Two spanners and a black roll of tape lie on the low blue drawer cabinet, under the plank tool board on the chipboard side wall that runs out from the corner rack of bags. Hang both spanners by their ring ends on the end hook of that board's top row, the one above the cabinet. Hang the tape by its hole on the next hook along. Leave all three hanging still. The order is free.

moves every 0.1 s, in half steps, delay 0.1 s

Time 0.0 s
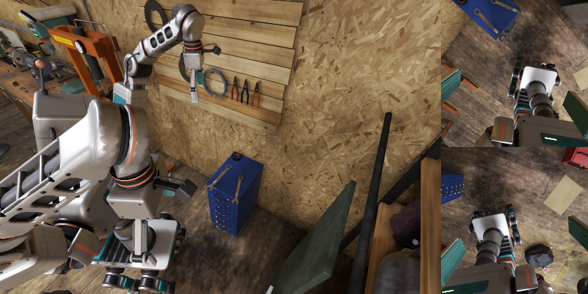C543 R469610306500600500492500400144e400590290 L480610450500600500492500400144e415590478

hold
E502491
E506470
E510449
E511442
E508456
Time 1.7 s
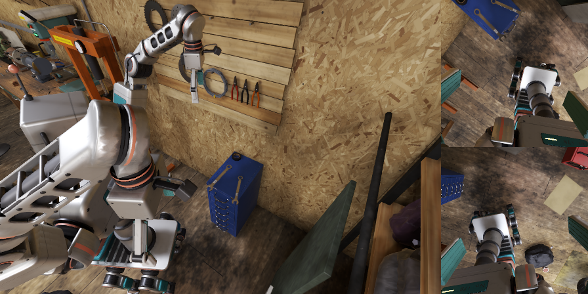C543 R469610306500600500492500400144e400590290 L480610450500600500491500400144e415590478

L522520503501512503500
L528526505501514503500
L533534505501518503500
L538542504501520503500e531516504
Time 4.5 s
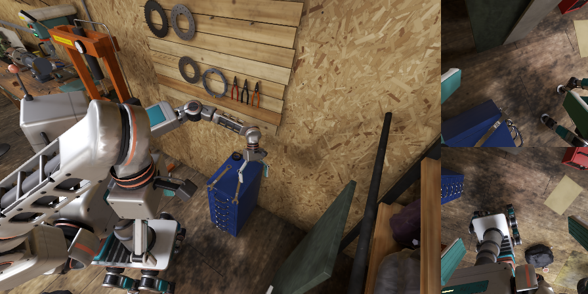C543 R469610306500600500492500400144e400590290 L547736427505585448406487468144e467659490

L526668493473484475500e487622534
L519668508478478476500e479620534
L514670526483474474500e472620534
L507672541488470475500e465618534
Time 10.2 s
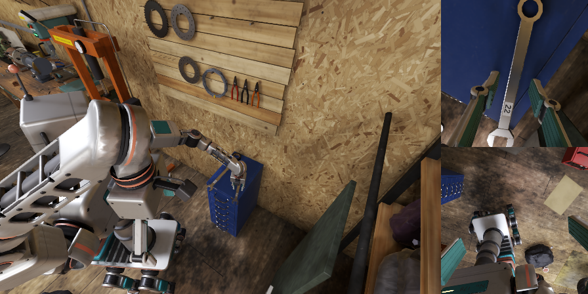C543 R469610306500600500492500400144e400590290 L530809467503599513597501476046e458711492

L500506500
hold
L500502500500500500460
L500502500500500500460
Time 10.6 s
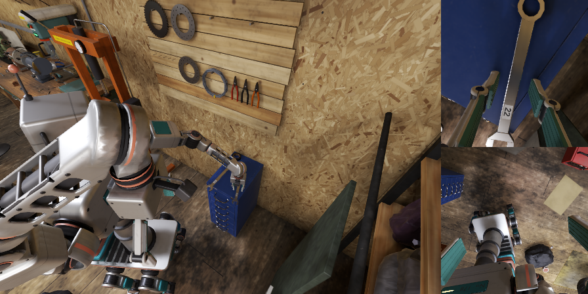C543 R469610306500600500492500400144e400590290 L530811467503599513597500476046e458711491

L500502500500500500467
L500500500
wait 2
L500486500
L500466500
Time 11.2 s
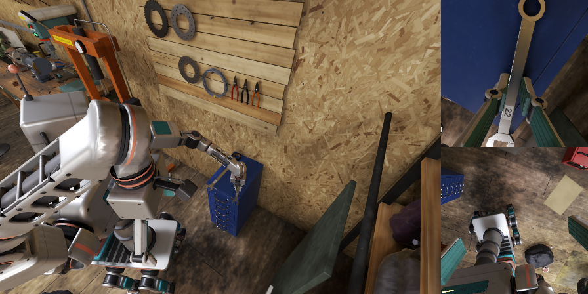C543 R469610306500600500492500400144e400590290 L530811467503599513597500476018e458711491

L502430501501500498500
L501400506503500499500
L499374512509502497500
L497362519515502496500e500428550
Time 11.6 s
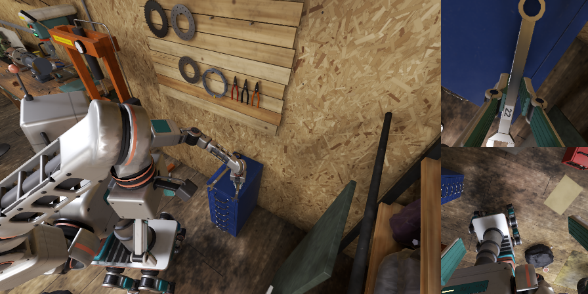C543 R469610306500600500492500400144e400590290 L530802467504599514597499476018e458707496

L495358526520504492500e501422549
L492358533526504491500
L493360536529506488500
L492360538531506487500
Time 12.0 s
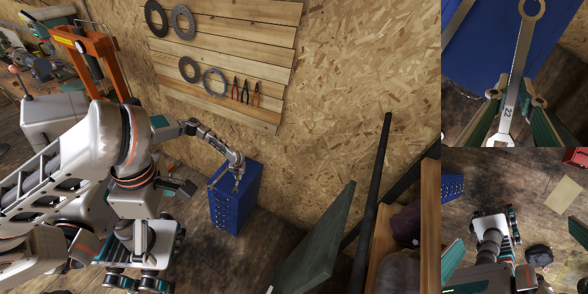C543 R469610306500600500492500400144e400590290 L529778471510597524596497473018e458695505

L493358539531506487500
L493358539531504487500
L494358537532504488500
L493358539532504488500
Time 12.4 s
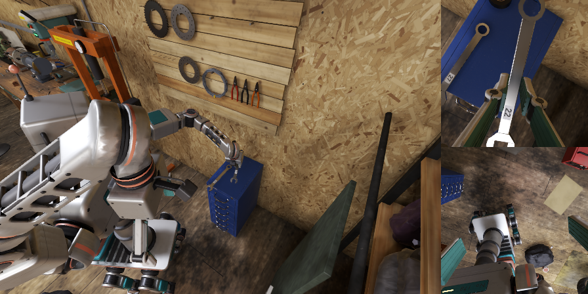C543 R469610306500600500492500400144e400590290 L528755477519590540595494469018e456683511

L494356537532506488500
L494356537531506487500e489418512
L493360536531506487500e491396503
L493364536529504488500e483370496
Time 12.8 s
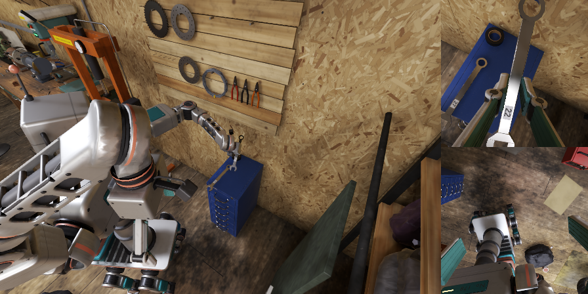C543 R469610306500600500492500400144e400590290 L526731484527579554593493464018e455671513

L493364536529504488500e481366489
L494362537531504487500e472370488
L493358539531504487500e467390492
L492358538531504487500e465408495
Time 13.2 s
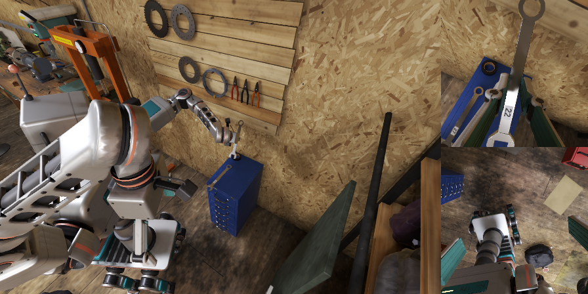C543 R469610306500600500492500400144e400590290 L525708490535567566591492460018e452650513

L493356536531504487500e466430501
L492358533531506487500
L493358536532506485500
L493358536532506485500
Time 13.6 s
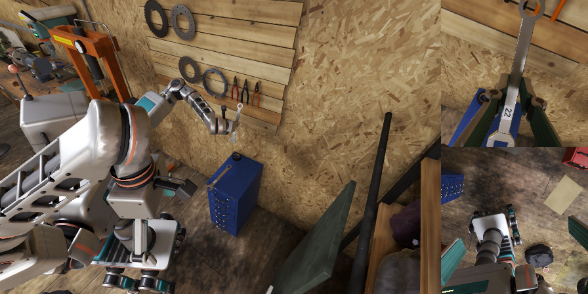C543 R469610306500600500492500400144e400590290 L524684496542551575589492456018e446637513

L492358538532504485500
L491358535532504485500
L493358536532504485500e458464513
L493358536532506485500e460474517
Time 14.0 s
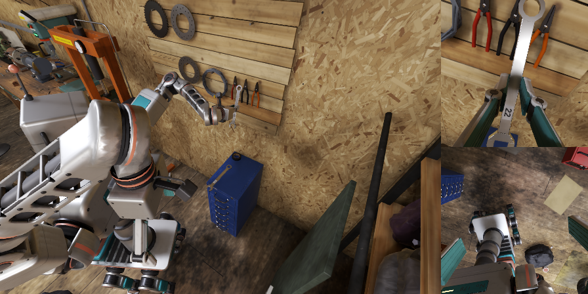C543 R469610306500600500492500400144e400590290 L523660502548533581587493451018e439629515

L493358536531506487500
L491358535531506487500
L491358535532506485500
L491358535530506484500
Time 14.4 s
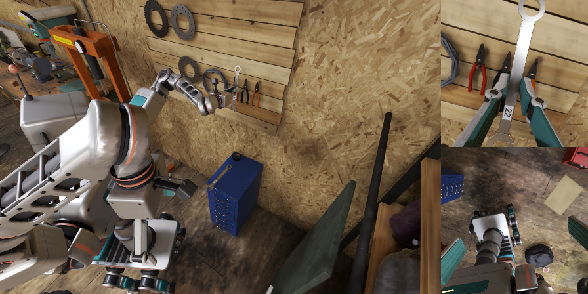C543 R469610306500600500492500400144e400590290 L521636509553514583585496447018e432626518

L499364540529506486500
L509370547526506486500
L528386559524504490500
L545404566518504491500
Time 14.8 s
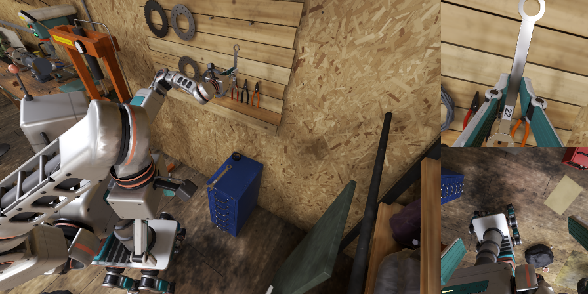C543 R469610306500600500492500400144e400590290 L521612515556496583583498444018e428628523

L557430569513502494500
L562452566
L550472551
L534486532e502498497
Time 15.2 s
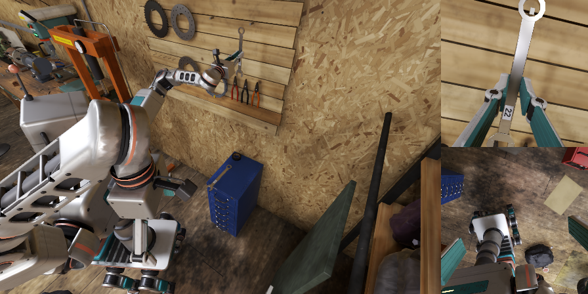C543 R469610306500600500492500400144e400590290 L529598527556487582582499443018e428629524

L517496514e498496499
hold
L503500499
hold
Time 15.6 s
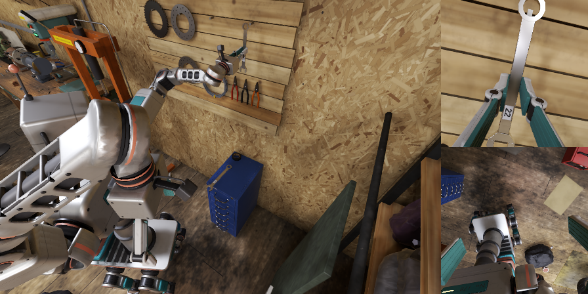C543 R469610306500600500492500400144e400590290 L534596531557487581582500442018e429628523

hold
L504498505
L509498511
L519496522
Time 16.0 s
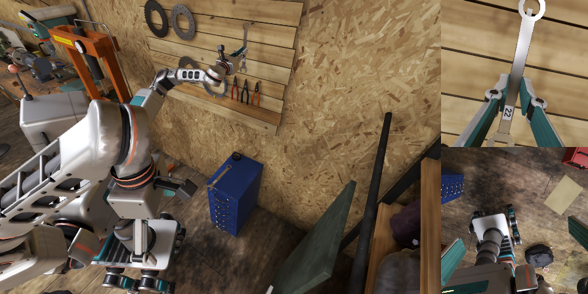C543 R469610306500600500492500400144e400590290 L534596532557487581582500442018e429628523

L524494528501502498500
L527496532
L523496530
L522498529
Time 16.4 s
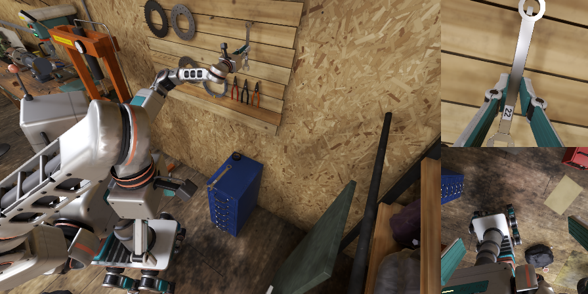C543 R469610306500600500492500400144e400590290 L538596536557486581581499442018e430628523

L518498527
L519498525
L518500524e503496495
L516504523
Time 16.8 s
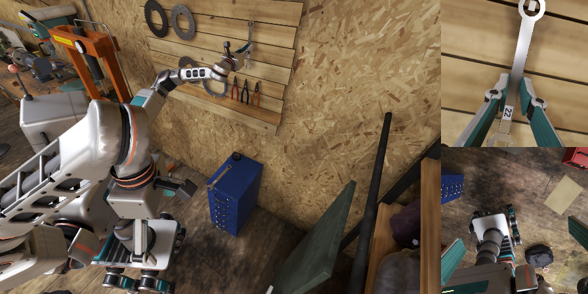C543 R469610306500600500492500400144e400590290 L542596541557486581581499442018e431629522

L514508519
L508510513
L504510508
hold
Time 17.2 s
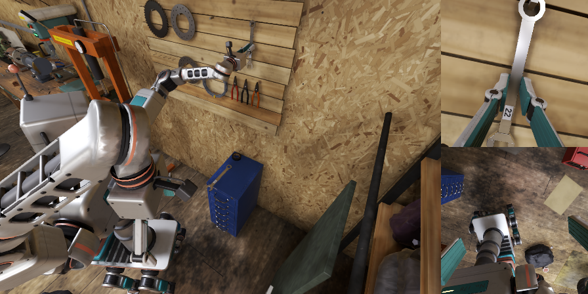C543 R469610306500600500492500400144e400590290 L544597544558486581581499442018e431629522

hold
hold
L500502500500500500533
hold
hold
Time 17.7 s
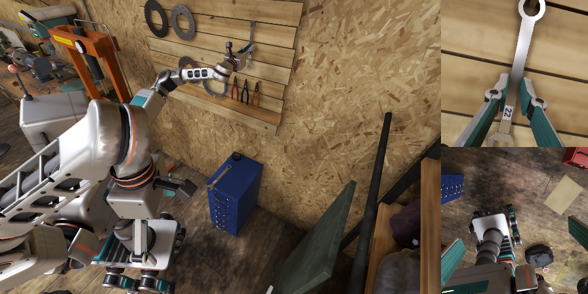C543 R469610306500600500492500400144e400590290 L544597544558486581581499442018e431630522

hold
hold
hold
hold
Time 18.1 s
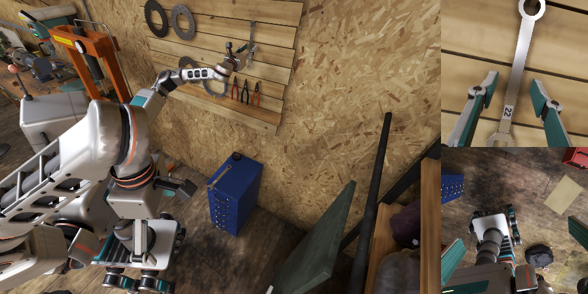C543 R469610306500600500492500400144e400590290 L544598544558486581581499442051e431630522

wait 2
L492502487
L482504473
L462510448499500502500
L449520429e487498508
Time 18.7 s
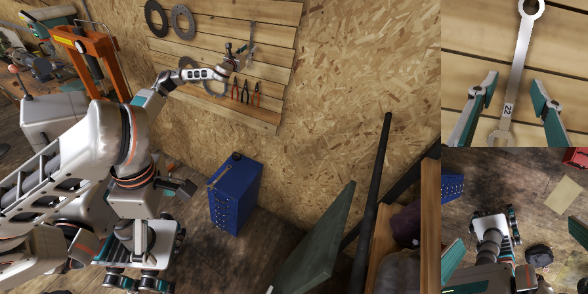C543 R469610306500600500492500400144e400590290 L543598543558486580581499442051e431630523

L439546418494498506500e487500508
L440572424487498508500e492506509
L451602441481498514500e498516511
L463622458476498518500e502520511
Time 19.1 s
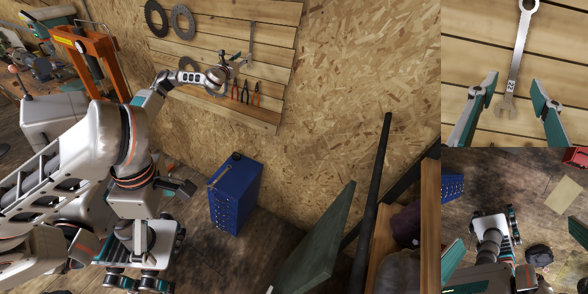C543 R469610306500600500492500400144e400590290 L534604530558490581581500441051e428630525

L471634471472498520500e501522513
L474638478471498522500e501522513
L474640478471500522500e498522513
L474638478471498522500e499520512
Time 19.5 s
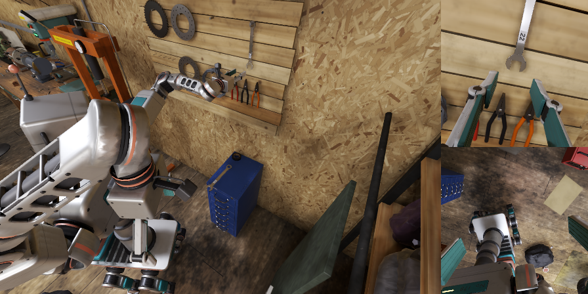C543 R469610306500600500492500400144e400590290 L528626524558507581581500442051e428634527

L474638478472498520500e502518508
L477638477472498520500e502518508
L477638477472500520500
L475638476471500522500
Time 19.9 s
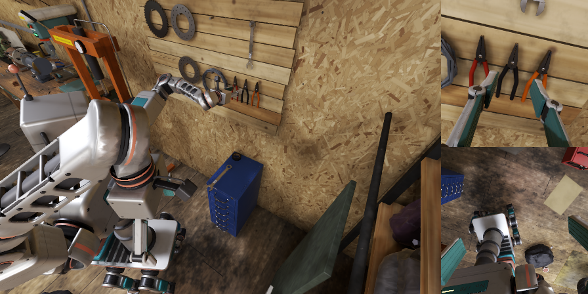C543 R469610306500600500492500400144e400590290 L523649520556526578581500442051e428638529

L474638478471500522500
L474636478471500522500
L475636476472500520500
L475636476472500520503
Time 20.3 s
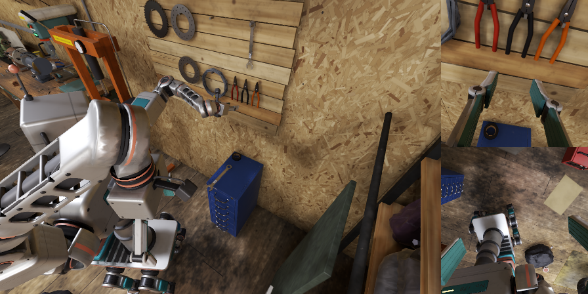C543 R469610306500600500492500400144e400590290 L519673516552545572581500442051e428643531

L473636475472500520500
L473636475471500522500
L473634475471500522500
L473634475472500520500e501534510
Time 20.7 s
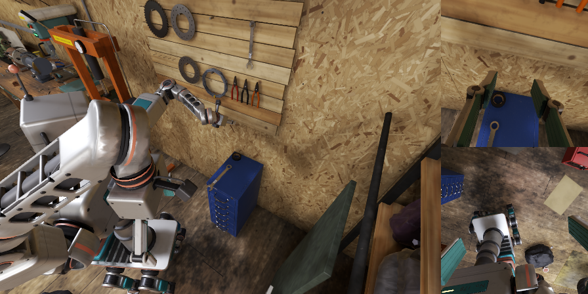C543 R469610306500600500492500400144e400590290 L515696512546562564581500442054e429649533

L473636475472500520500e501536510
L473636475472500520500e501540510
L475636476472502520500e502542508
L474636478472502520500e499538509
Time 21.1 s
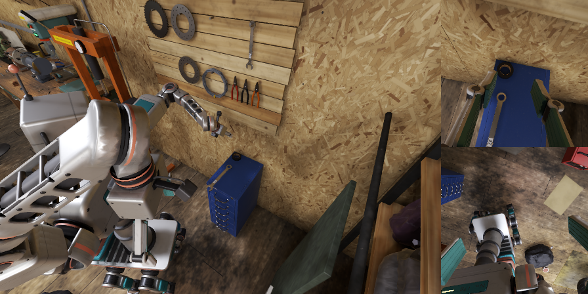C543 R469610306500600500492500400144e400590290 L510719507537576553581500442054e430655534

L472634477472502520500e500540507
L472634477471500519500e502542504
L472634474471500519500
L475634476471500519500
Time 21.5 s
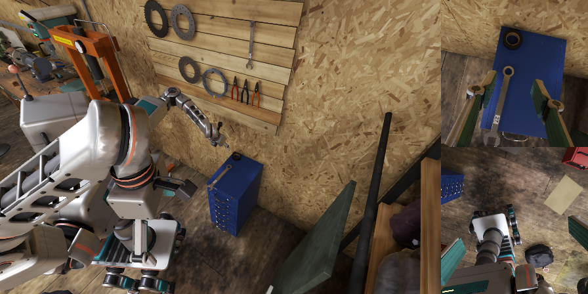C543 R469610306500600500492500400144e400590290 L506743503527588539581501441054e430662535

L473634475472502520500
L473634475472502520500
L475632476473502518500
L478630478476500515500
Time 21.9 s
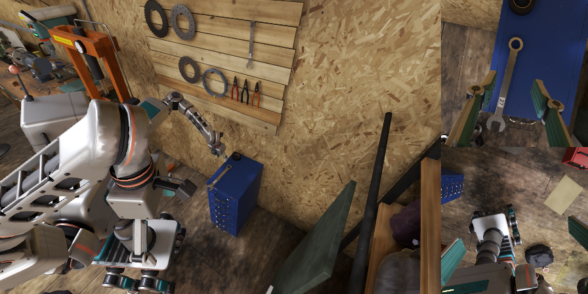C543 R469610306500600500492500400144e400590291 L501766499517596524581501441054e433670534

L482626483481500511500e525544481
L486622488487500508500
L493608493492500504500
L495594497
